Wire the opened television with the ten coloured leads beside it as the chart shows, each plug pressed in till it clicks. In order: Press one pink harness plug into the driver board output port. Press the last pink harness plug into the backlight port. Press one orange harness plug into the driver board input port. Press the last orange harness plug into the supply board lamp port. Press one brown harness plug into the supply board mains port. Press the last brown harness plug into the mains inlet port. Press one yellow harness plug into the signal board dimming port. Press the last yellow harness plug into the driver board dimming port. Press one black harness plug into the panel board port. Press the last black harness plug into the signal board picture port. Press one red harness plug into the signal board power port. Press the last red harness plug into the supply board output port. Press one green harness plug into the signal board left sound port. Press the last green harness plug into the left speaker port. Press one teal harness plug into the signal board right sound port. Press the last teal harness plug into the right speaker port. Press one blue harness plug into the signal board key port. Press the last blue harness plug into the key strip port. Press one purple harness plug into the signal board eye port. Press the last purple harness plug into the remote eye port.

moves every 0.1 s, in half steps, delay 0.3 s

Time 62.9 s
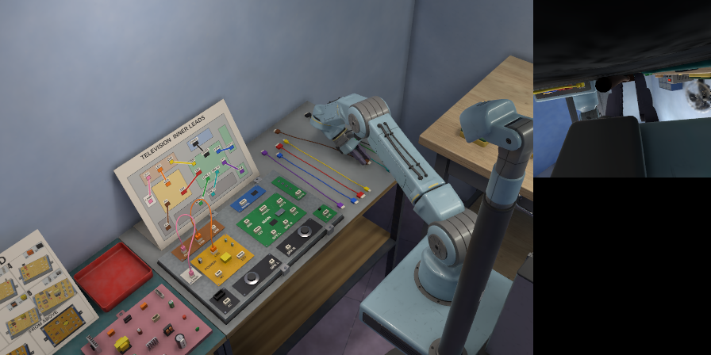C545 R558833592564561454559500581016e551753556

hold
R497486501
R495464501502500501500
R485428505506500506500
R475400510509502512500
R465386516512504519500
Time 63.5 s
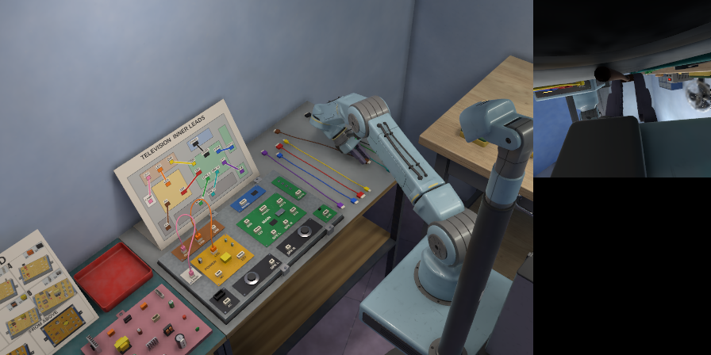C545 R557831592564561454559500581015e550753556

R459382517516504524500e523418474
R458384519519506526500
R458390519519506526500
R454406519519506526500
R455424517522506525500
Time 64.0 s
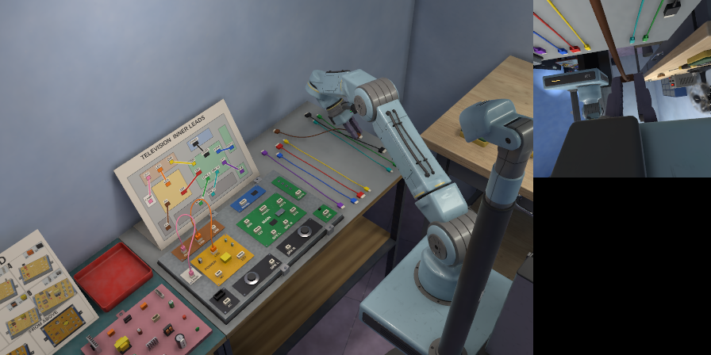C545 R549803596552575460561500579015e553734550

R465444516522506525500
R470454515521506527500
R482462510521506527500
R491464504522504525500
R497468501523506523500
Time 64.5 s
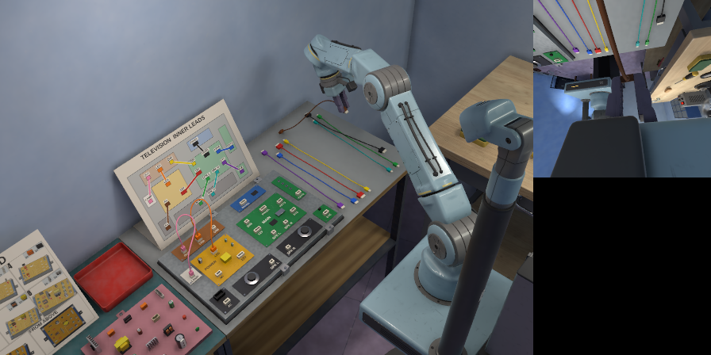C545 R538782601530592475565500576015e558719543

R498472499523506523500
R496472495520510521500
R492468490516516517500
R480462479510524511500
R470454465504530505500
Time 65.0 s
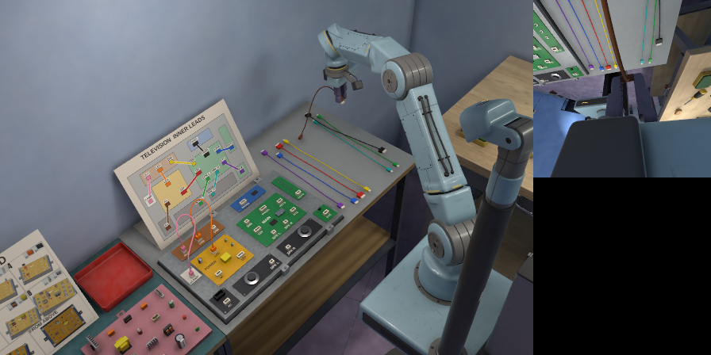C545 R536773601507600494569500572015e568705535

R458446453502534501500
R452446445500536500500
R443448432500536500500
R437452422498536499500
R428464411498538499500
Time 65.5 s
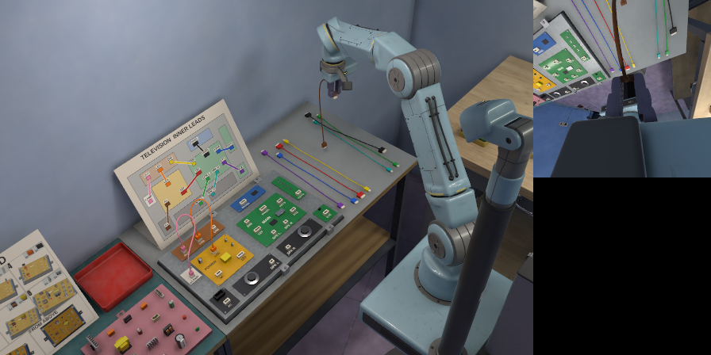C545 R528761593500600500586500552015e569696524

R423478404500536500500
R416490395499536502500
R413496386497538501500e478486451
R411500385498538499500e475492457
R410500386500536500500
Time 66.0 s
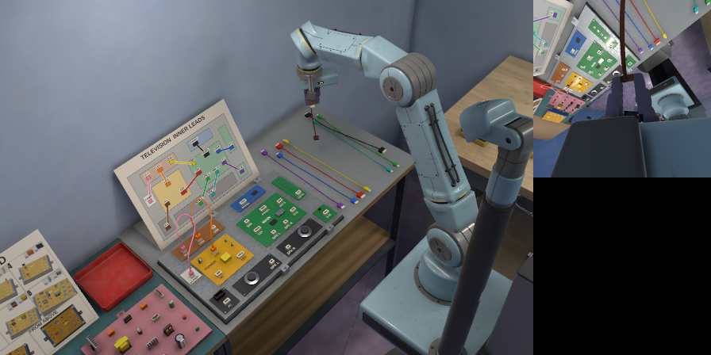C545 R509751570500600501598500519015e563689509

R411500389500536500500
R418500401497538501500
R426500417497538501500
R431502430500538500500
R438512444500536500500
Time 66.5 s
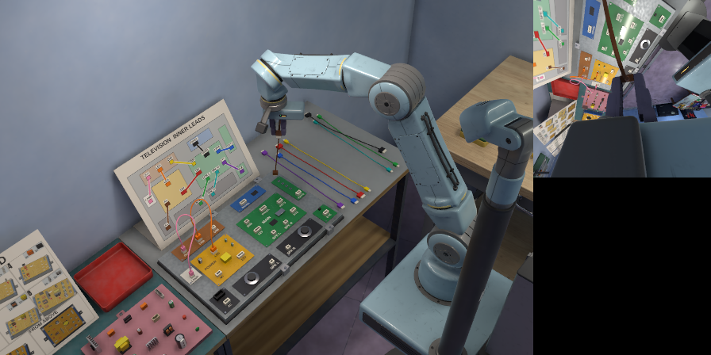C545 R485751539500600501599500484015e554687497

R444526457499534502500
R454548467499526502500
R466566472500512500500
R474578470500486500500
R475580464500458500500
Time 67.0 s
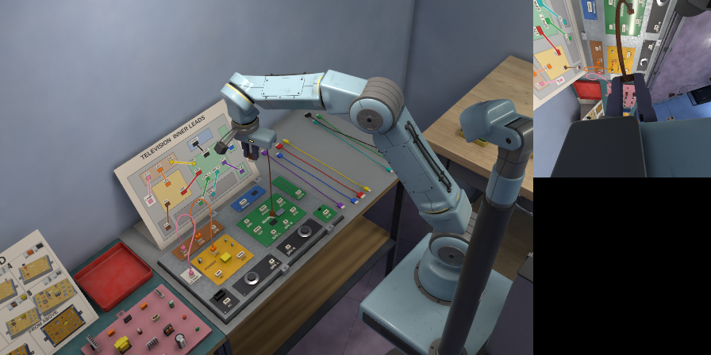C545 R468755523500600500588500452015e543692491

R471582452500440500500
R468580441502430501500
R465578434503426502500
R466574433508426502500
R464576431518426504500
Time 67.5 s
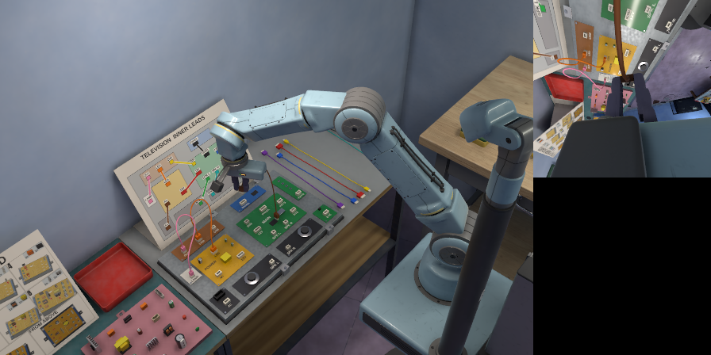C545 R460777512500600500598500481015e534697491

R466576430530428512500e468518460
R467576431538434518500
R469572436541444525500
R472562446537462527500
R476556455530476528500
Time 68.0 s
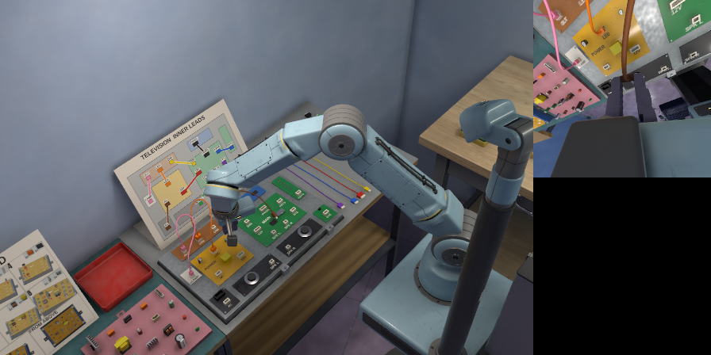C545 R450798494491598515587500549015e525704485

R478548470525486525500e477528395
R480548483521494522500e475540391
R482544491518500520500
R486528501512502512500
R491512506506502506500
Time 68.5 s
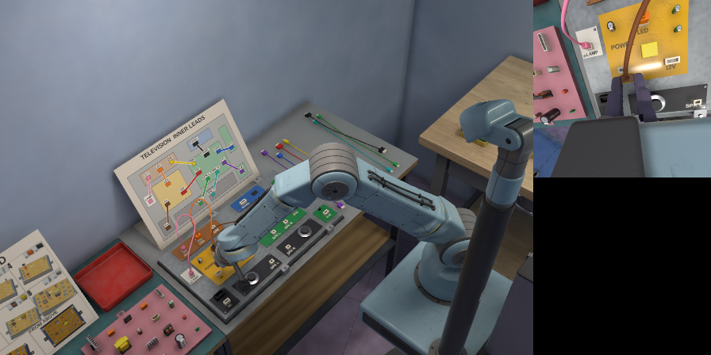C545 R443814482462585536569500572015e518709460

hold
R499500502
hold
hold
hold
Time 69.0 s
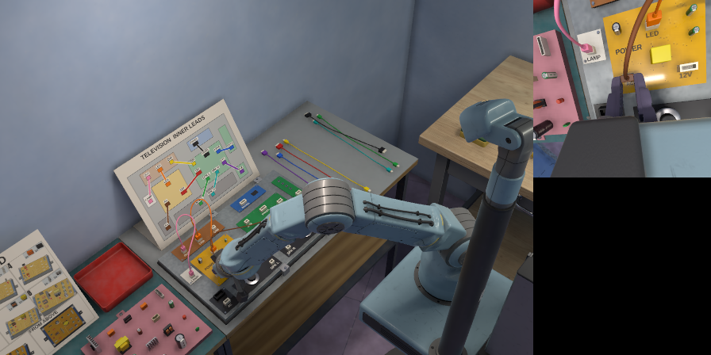C545 R441820481456579542569500572015e514717444

hold
hold
R500504500
R502508501503500499500
R500508500
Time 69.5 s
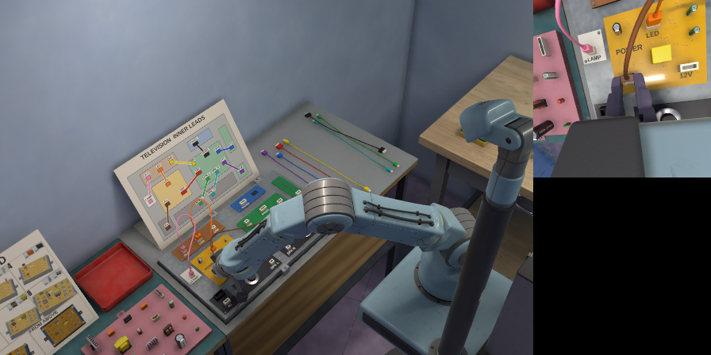C545 R440820482456579543570500572015e514717444

R500506500
R500508500
R500512500
R500514500
R502512501
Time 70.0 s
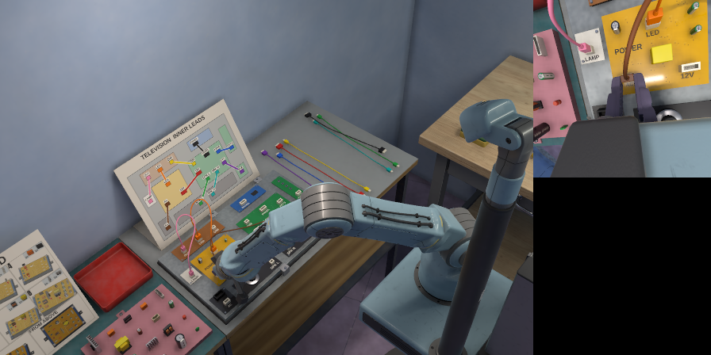C545 R441821482456579544570499572015e513719443

R502512501
hold
hold
R500512500
R500516500
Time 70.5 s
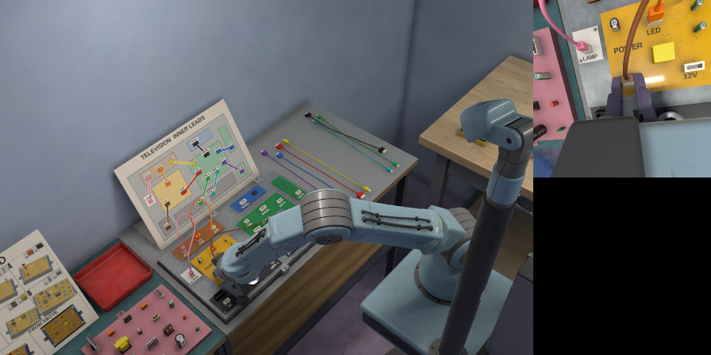C545 R440823482456578544569499572015e513721440

R500518500
R500518500
R502514501
hold
R502510501
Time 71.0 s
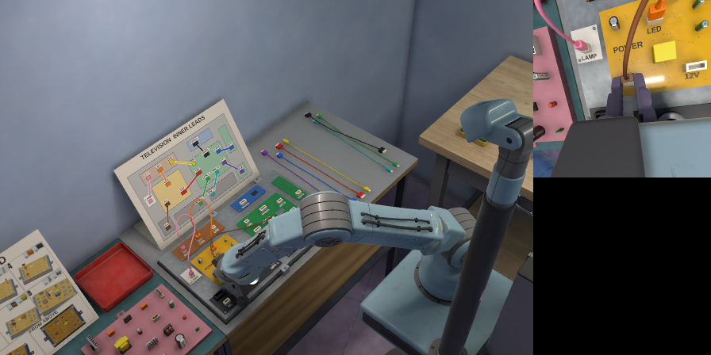C545 R440824482456578544570499572015e512722439

R500506500
hold
hold
R500500500500500500500
hold
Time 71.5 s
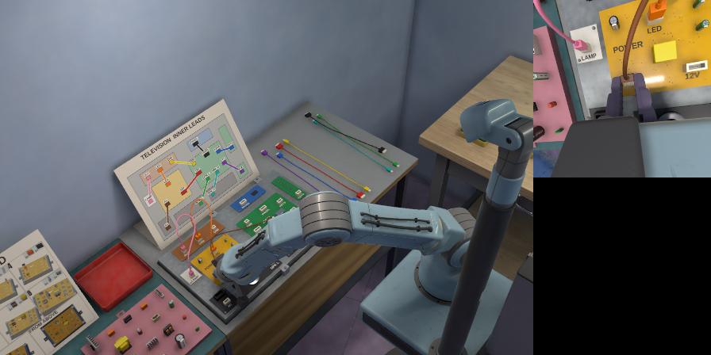C545 R440824482456578544570499572015e512722439

hold
hold
R500500500500500500510
hold
hold
hold
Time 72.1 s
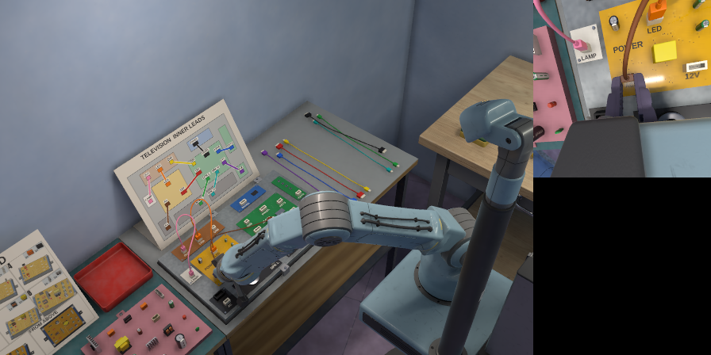C545 R440824482456578544570499572015e512722440

hold
R503498499
R506494494498500499500
R515478483495496497500
R523458474491492492500
R529446471488484486500
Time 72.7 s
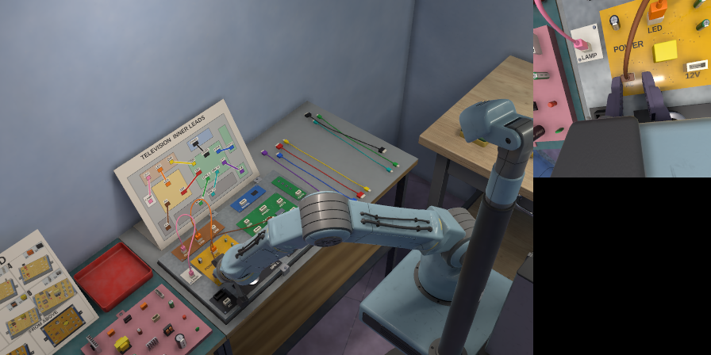C545 R441824481456578544569499572025e513722439

R533442480484478481500
R530454497483474478500
R522472514484474476500e522472614
R515486525485474475500e513492602
R515490533484472472500
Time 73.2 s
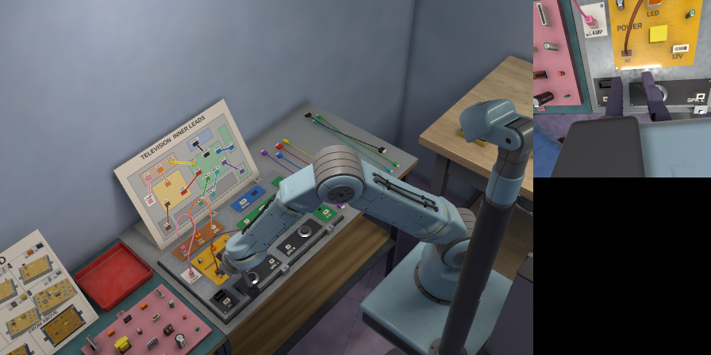C545 R448812476461587530559499580025e520707456

R517494541484472472500
R516496547485470467500
R518496551485466463500
R522500556487464459500
R523502558490462459500e482542545
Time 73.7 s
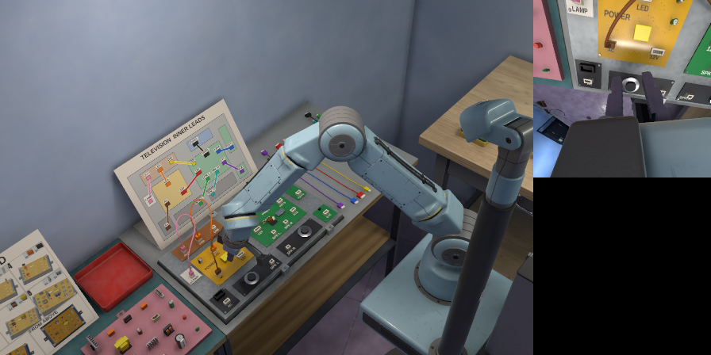C545 R453809484481598510537498593025e524705485

R521506557494464459500
R522510560497464458500
R523512563500462458500
R523512566502462459500
R523512563506464459500
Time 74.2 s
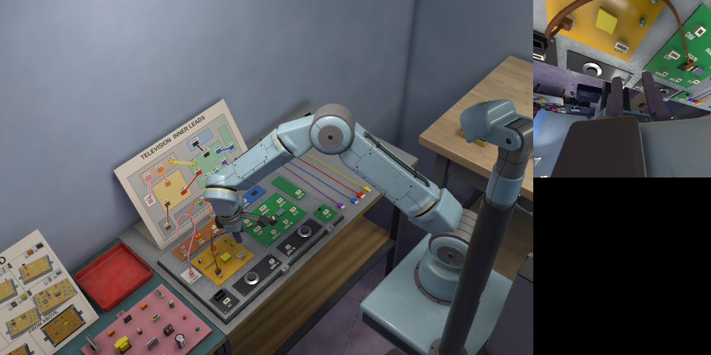C545 R459809499517599500505499600025e521715501

R520510564510466461500
R518508555510468464500
R514508546510474471500
R510506534508482479500
R505502522505488489500
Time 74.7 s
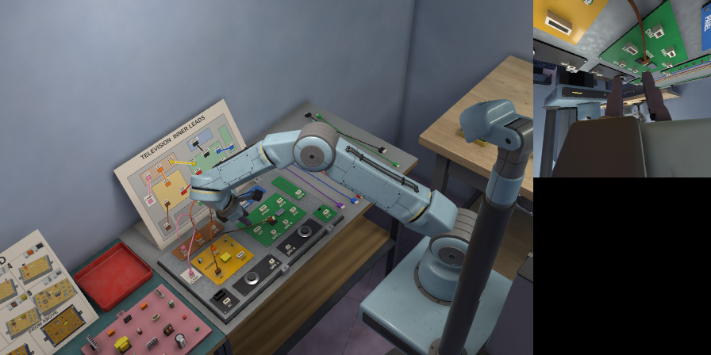C545 R464811516550585515472500596025e511728501

R504500512503492495500
hold
R500502500501500498500
hold
hold
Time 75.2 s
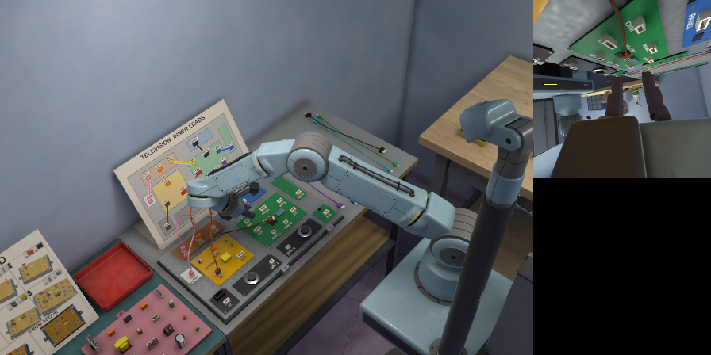C545 R466812523558577526460500591025e507734498

R505502503500500496500
R516508505501502491500
R531518510503506480500
R549526516504510467500
R549534516504508467500
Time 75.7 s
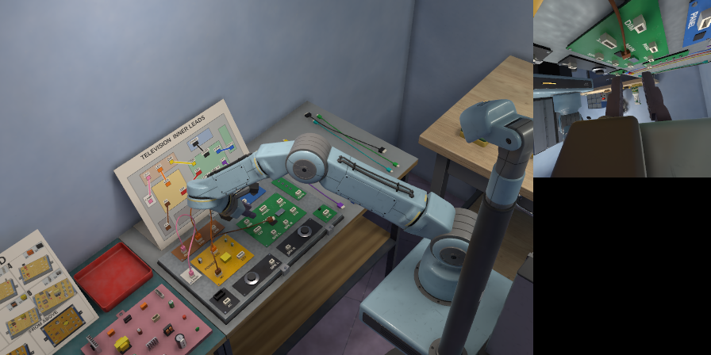C545 R467813524561575526460501592025e507735498

R541540513501506475500
R527538509499504486500
R511532505
R503522502
R502514501500498500475
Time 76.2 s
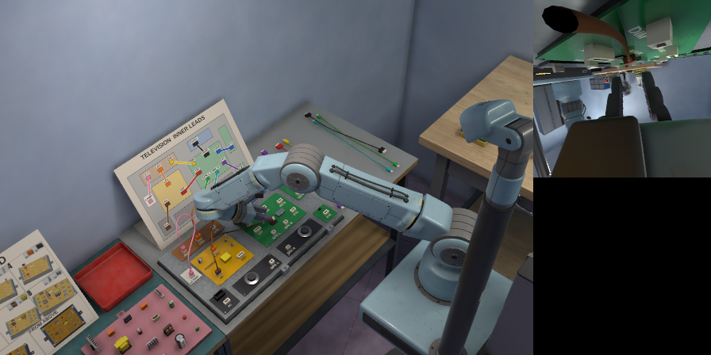C545 R478821527578558523467507594025e503743498

hold
hold
hold
hold
hold
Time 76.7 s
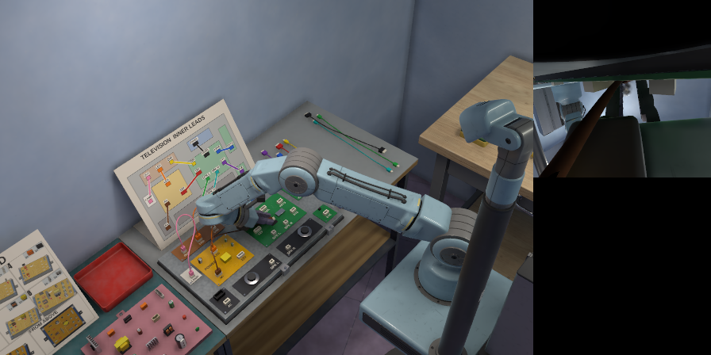C545 R479825528579557523467508594017e502747499

hold
hold
R499490495
R497480489501502503500
R493472477499508509500
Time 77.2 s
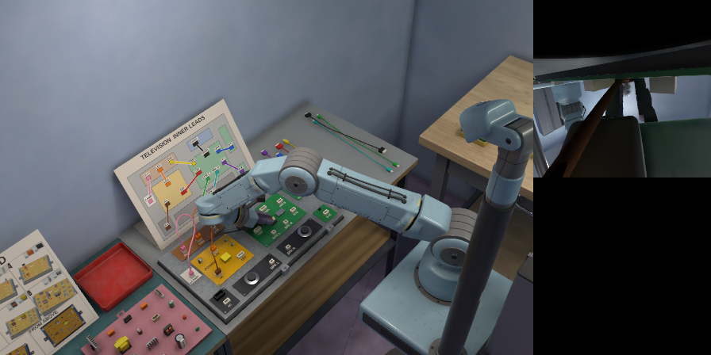C545 R479825528579557523467508594015e502747499

R487468464497516517500
R482474449494526529500e529452522
R478484440492534540500
R475490438493536545500
R472490434495538546500
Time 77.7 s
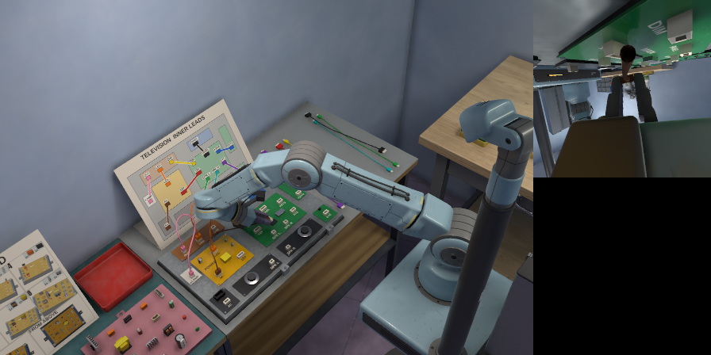C545 R477819521574565516474506596015e504741499

R472488434500538547500
R473488437504538547500
R473488437507538546500
R470490437508538545500
R469490436511538544500
